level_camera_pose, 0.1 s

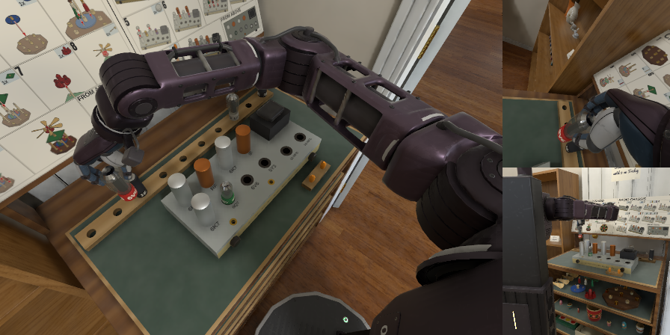R -247 385 244, -1 100 0, -99 -1 -12, 29, tips 13 18 104, 20 61 105, 4 60 105, -9 36 47, -18 35 43. Base. Camera 614, -1 83 56, 100 1 0
R438596311499600500401499488029t500500500i500500500m500500500r500500500l500500500 B500500500

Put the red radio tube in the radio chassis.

R451592314500600500403500476014t504535485i498481494m500484493
